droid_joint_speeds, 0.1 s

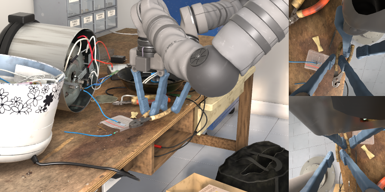R joints 46 26 -79 108 69 -69 19, 419 80 47, 12 54 -84, 98 -22 0, 19. L joints 38 24 -54 102 92 -130 -1, 466 108 41, 0 0 -100, -97 25 0, 9. Camera 128 1241 479, 28 -90 -32, -95 -30 0

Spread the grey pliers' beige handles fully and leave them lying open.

[0.00, -0.01, 0.00, 0.00, -0.01, 0.00, 0.01, 0.94, 0.00, 0.00, 0.00, 0.00, 0.00, 0.00, 0.00, 0.97]
